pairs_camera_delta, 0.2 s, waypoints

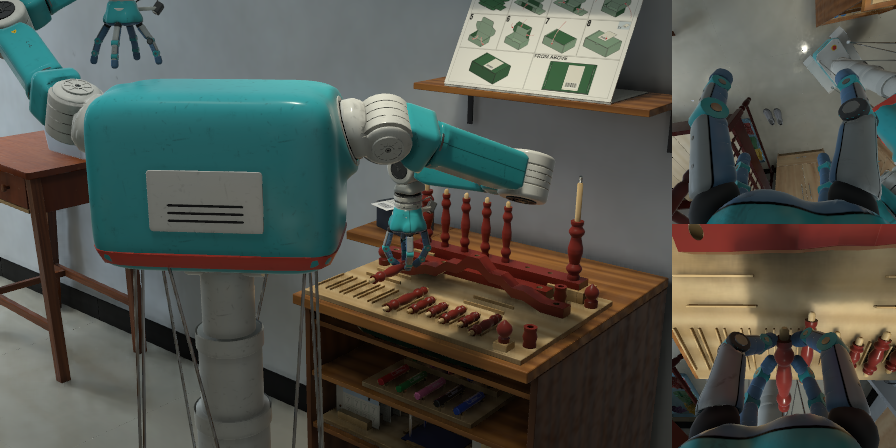R 153 83 1960, 0 95 30, 6 30 -95, 25, tips 0 -18 123, 19 0 122, 0 20 122, -20 0 122. L -462 -362 1986, 1 96 30, 99 2 -11, 126, tips 0 73 123, 73 0 123, 0 -73 123, -73 0 123. Base. Camera 746, -1 -95 -30

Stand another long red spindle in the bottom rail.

R: position x=+21 y=-24 z=-1 rotation rx=+4.4 ry=+1.2 rz=-4.0 grip=-16 thumb thumb_x=+0 thumb_y=+10 thumb_z=-4 index index_x=-13 index_y=+0 index_z=-6 middle middle_x=+0 middle_y=-11 middle_z=-4 ring ring_x=+11 ring_y=+0 ring_z=-5 | L: position x=+0 y=+0 z=+0 rotation rx=+0.1 ry=+0.0 rz=+0.1 | base forward=+0 left=+0 turn_left=+0.0
